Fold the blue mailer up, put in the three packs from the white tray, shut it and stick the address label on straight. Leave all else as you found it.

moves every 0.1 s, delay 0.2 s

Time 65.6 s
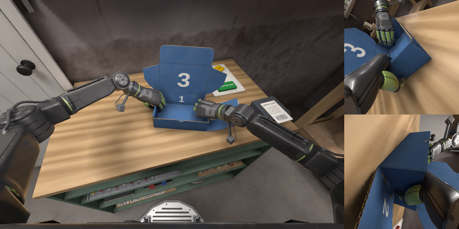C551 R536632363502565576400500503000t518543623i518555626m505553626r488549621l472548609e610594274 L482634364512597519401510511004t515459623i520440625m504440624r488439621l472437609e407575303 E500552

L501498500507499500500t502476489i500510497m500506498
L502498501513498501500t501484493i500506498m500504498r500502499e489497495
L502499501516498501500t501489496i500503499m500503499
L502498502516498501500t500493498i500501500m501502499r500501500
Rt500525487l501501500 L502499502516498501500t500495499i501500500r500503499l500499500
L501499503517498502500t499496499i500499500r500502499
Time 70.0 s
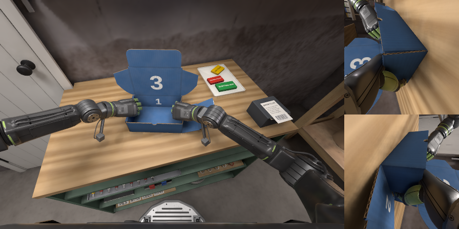C551 R510631361501565576400501500000t520542623i522554626m505553626r488551621l473551610e593604281 L455632362499571570400500499005t513461624i521442624m505441624r488440621l473437609e381569281 E500552

R507499500502502501500t500498500i500503500m500503500r500502500l500502500 L498508499t502486495
R507498500502503500500t500497500i501505500m500504500r500504500l500504500 L499509499503503500500t501486495i499505498m500501499
R505486498498502500500t498490500i500511500m500512500r499516501l501517500 L499509499503504500500t501487496
R503469495491500501500t496487500r500515501l500515500 Lt501488496i499504499
R501460492486500501500t496491500m500507499r500509499l501507499 Li500504499r500501500
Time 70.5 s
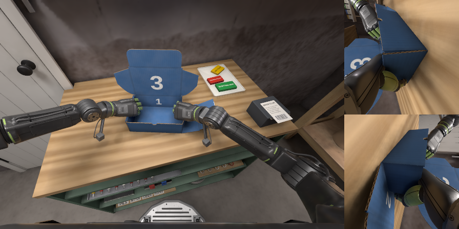C551 R513629360504566575400501504009t520536624i522560626m505559626r488559622l473559610e594604281 L456632363502571570400500502005t513462624i521442624m505441624r488441621l473437609e381567283 E500552

R501462490483500501500t497497500i499502500r500501499l499503499
R503467490483499502500 Lm500500501
R508471492483499502500 Lt501489496
R515478494483498504500
R523483497485497508500 Li500503499
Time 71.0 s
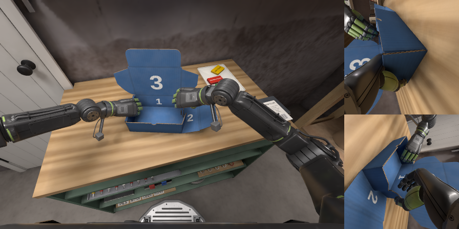C551 R514612355501584555400499503024t515527624i521566626m505566625r487567622l473569609e596594289 L456632362502571570400501503006t513462624i521442624m505440624r488441622l473437609e381566283 E500552

R529487498486497510500 Lt500490497
R532490499487497511500 Lt503488496i500502499
R533492501487496512500
R534493501488496512500
R538497501491496513500
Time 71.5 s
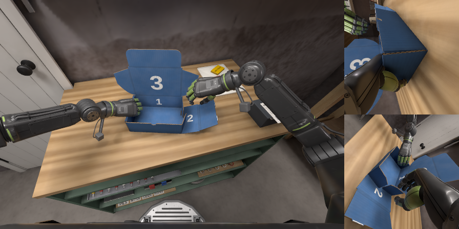C551 R528605353484594530401483500024t515527624i521566626m505566625r487567622l473569609e602588288 L456632362502571570400501503006t514462624i521442624m505440625r488441622l473437609e381566283 E500552

R544504502494496515500 Lt502487495i499503499r500502499
R548511503499496516500 Lm500501499
R548517503503497516500 Lt502487495
R538528503504497515500 Lt502486495i500504499r500501500
R523539504505497514500i500499500m499499500r500499500l500499500 Lt502484494i500505498
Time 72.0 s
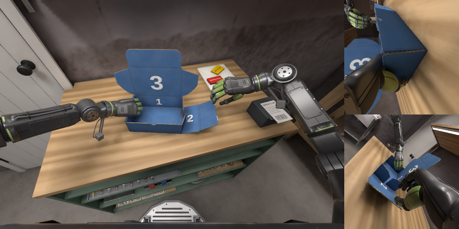C551 R551607354456588518410457495024t515527624i521566626m505566625r487567622l473569609e608590281 L456632362502571570400501503006t514462624i521442624m505440624r488441621l473437609e381566283 E500552

R508540503504497512500t500503500i500498500 Lt502482493i500506498m500502499r500502499
R500533502503498508500t500507499i500496499m500499500
R498520501502499504500t500502500i500499500 L497508499
Rt500498500i500502500
R499500500500500500500
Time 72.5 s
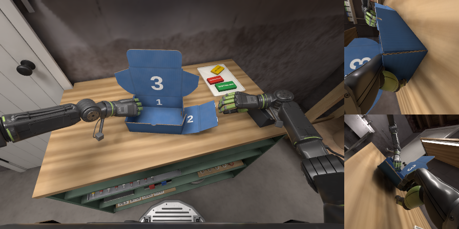C551 R559625355437575521422438487017t515531624i521563625m504565625r487566622l473568609e602598279 L456632362503571570400501503005t514461624i521442624m505440624r487441621l473437609e381566283 E500552

Rt500498501
hold
R494501495500501499500
R487504488499503499500t500499500i500501500m500501500r500501500l500501500e508507482
R480495487499503500500t500497500i500502500m500503500r500502500l500502500
R475479494t500499500i500501500m500501500r500501500l500501500
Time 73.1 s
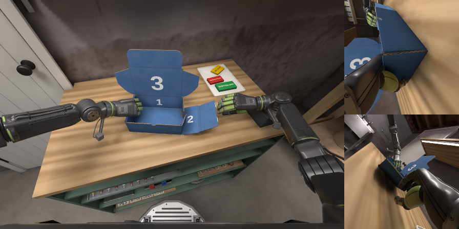C551 R558626355437574521423438487022t515528625i521566625m504565625r487566622l473568609e601599278 L456632362503571570400501503005t514462624i521442624m505440624r487441621l473437609e381566283 E500552

R469471501t500496500i500504500m500506500r500504500l499504500
R464473503t500499500i500501500m500503501r500501500l499501500
R464481502t500495500i500505500m500509501r500505500l500505500
R469492501500500499500t500499500i500501500m499506501r500501500l500501500 L497508499502500501500
R473500501t500494500i500506500m499511500r500506500l500506500
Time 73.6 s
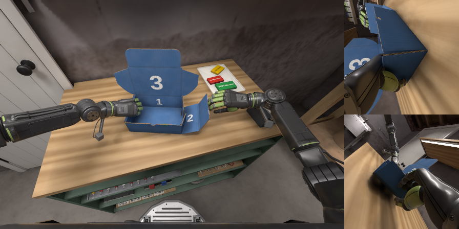C551 R543617353438575523422438490029t515525625i521569625m504568625r487570622l472572609e602601275 L456632362503571571400501503005t514461624i521442624m505441624r487441621l473437609e381566283 E500552

R474502501t500499500i500501500m500507500r500501500l500500501
R468502502501501497500t500493500i500510501m500511500r500506500l500506500e491501508 Lm500501500
R459501504501502493500t500495500i500511501m500505500
R463502504501503489500i500511500m500499500
R476504503502504486500m500496500
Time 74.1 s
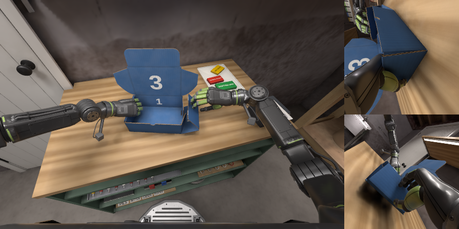C551 R527616354440576523421440490040t515520625i521571625m504580625r487575622l473576610e597602279 L456632362502571571400500503005t514461624i521442624m505441624r487441621l473437609e381566282 E500552

R487507502502505485500i500499500m500496500 Lt502483494
R491511503501505484500t500504500i500499500m500499500r500499500l500499500
R488516503501505483500i500495500m500497500
R483519504501505483500t500507500i500498500m500499500r500496500l500496500 Li500504499
R483518503501504485500t501516498i500495499m500497499r500497500 Lt502484494
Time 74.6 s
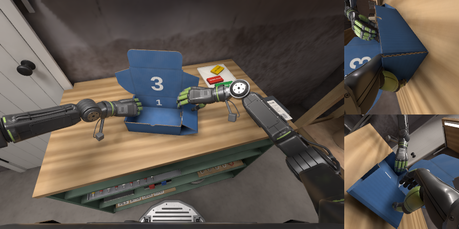C551 R516619356464589529407463496053t515512625i521580625m504578625r487578622l473580609e595598286 L455633363501571571400500502005t513462624i521443624m505440624r487440621l473437609e381567283 E500552

R488514502502503489500t503528494i500489498m500493498r500497500l500497500
R492512500502503491500t503526494i500488498m500492498r500497500l500497500
R493512500502503492500t503526491i500485497m501490498r500497500l500497500 Lt502485495
R496511500499503492500t502515495i500489498m500492499 Lt502486495i499503499r501502500
R501510500494502492500t499479506i500506502m500503502 Lm499500500
